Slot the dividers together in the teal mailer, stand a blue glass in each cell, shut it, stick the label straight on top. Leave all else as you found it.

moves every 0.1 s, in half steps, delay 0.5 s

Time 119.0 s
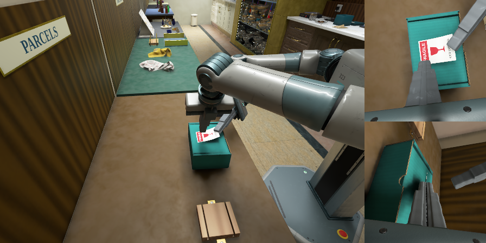C537 R533614387438532428456410497000e584597520 L518604379498593538600500506000e585542300

L501540504
L502530499
L502516499
hold
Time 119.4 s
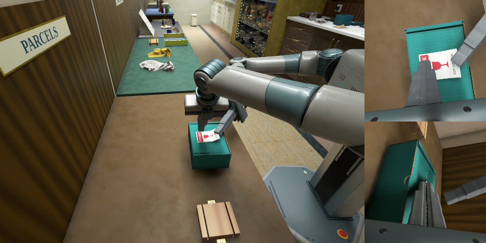C537 R533616387438532428456410498000e584600520 L517610388498593537600500505000e582544305

hold
R503494501500500500510
R503492501
hold
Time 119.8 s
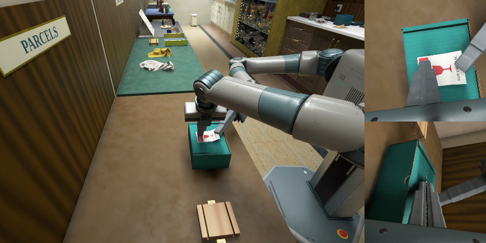C537 R533616387438532428456410498000e584600520 L517618389498593538600500505000e580548305

R503494503 L503504501500502500500
R522492509
R542488523499500498500
R547482555499500485500
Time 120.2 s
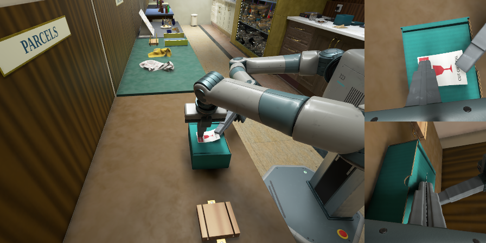C537 R533616387438532428456410498006e584600520 L517618389498593538600500505000e580548305

R536474589501500474500e538428582 L503502501
R523468613502500463500e552394603 L503490501
R518468617503500461500e559386600 L506480500
R514476586501500472500e548416574 L530478502
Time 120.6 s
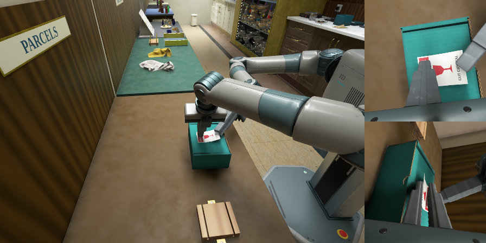C537 R534615388438532428456410498010e584599520 L517618389498592538600500504000e580549305

R511484547501500485500e527452539 L554486502e518484479
L554506502e514496480
L532520499
L513522500
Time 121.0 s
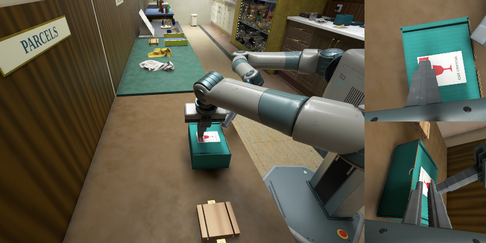C537 R540611399442539428446416497010e590591531 L517618389498593538600500504000e580548305

L504512501
L503490501
L507478502
L530476502
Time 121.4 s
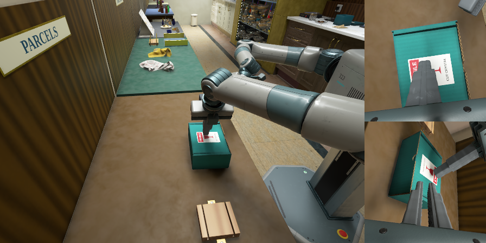C537 R542608410447546429436423497010e596580541 L524616390498593538600500504000e583546302

L554484502
L551506501
L532522501
L511522500
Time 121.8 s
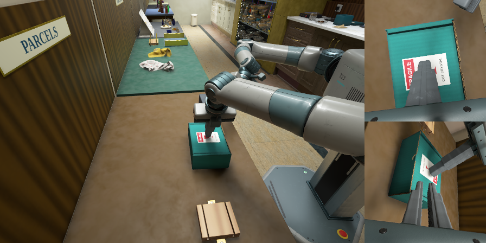C537 R542609410448547429436423497010e596580541 L525618390498593538600500504000e583546301

R500500500 L504514501
hold
hold
hold
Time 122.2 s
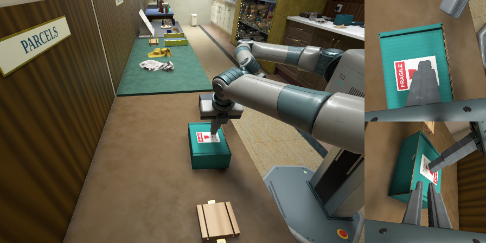C537 R542608410448547429436423497010e596580541 L531616390498593538600500504000e585544298

hold
hold
R501498497
hold
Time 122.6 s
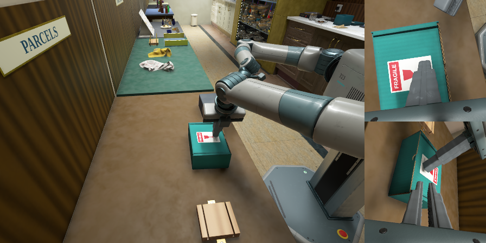C537 R542609410448547429436423497010e596580541 L532619390498593538600500504000e585546298

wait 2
R503490509500500500540 L502478499
R502480518500500500540 L501454496e505478507
R501470527500500500540 L497428486
R502468529500500500514 L494414472
R501468532 L490410459
R500468530 L484408450500500500540
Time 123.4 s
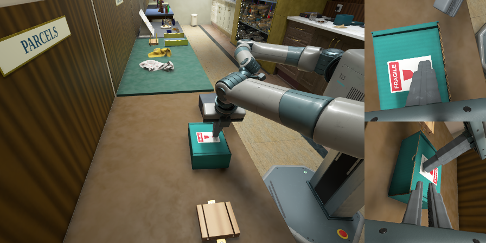C537 R542609410448547429436423497010e596580541 L532619390498593538600500504000e585546298

R500468530 L486408448500500500540
R499470528 L486412450500500500540e517472494
R501478521 L492436465500500500540
L495464480498500501536
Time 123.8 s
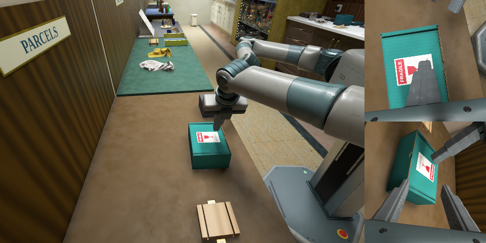C537 R542604414447547429436423497060e598577544 L531608387498593538600500504000e587541297

hold
hold
hold
hold
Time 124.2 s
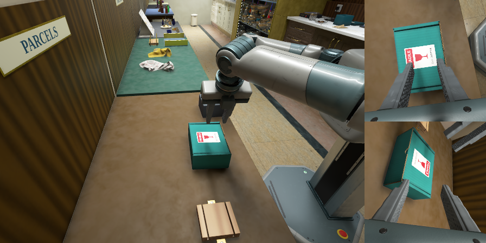C537 R541600419448547429436423497060e602573548 L529593379498592538600500504059e591537295

hold
hold
hold
hold
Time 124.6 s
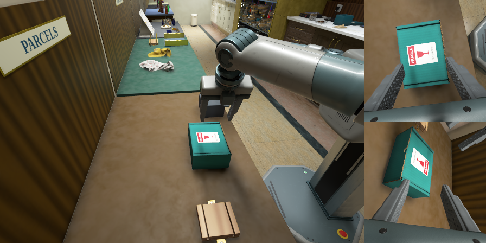C537 R541599420448547429436423497060e603572549 L528591377498593537600500504080e592535295

L503500501
hold
hold
hold
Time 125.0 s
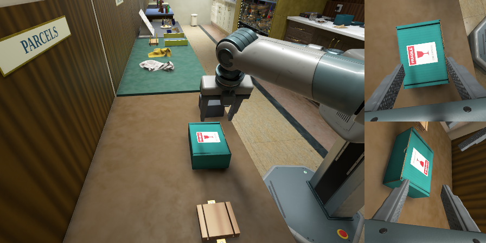C537 R541599420447547429436423497060e603572549 L528591377498593537600500504080e592535295

hold
L502498499
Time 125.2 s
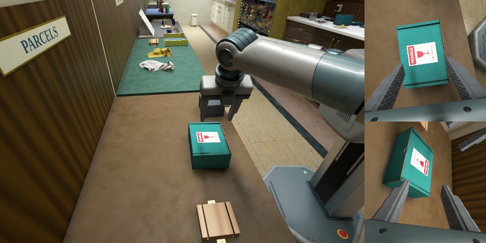C537 R541599420447547429436423497060e603572549 L528591378498593537600500504080e592535295

done
